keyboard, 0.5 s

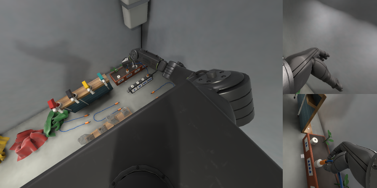R -121 644 535, 2 99 10, -98 0 21, 8, tips 13 25 104, 13 55 105, 5 36 62, -8 34 55, -18 32 50. L -445 73 100, 3 31 95, 100 3 -5, 81, tips 13 10 103, 18 -89 104, 3 -89 105, -11 -90 102, -24 -88 86. Base. Head -34 66. Camera 783, 0 91 41, 100 0 0

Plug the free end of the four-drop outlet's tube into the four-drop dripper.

R> x8 thumb 0 6 0 index 1 -6 0 ring -1 0 0
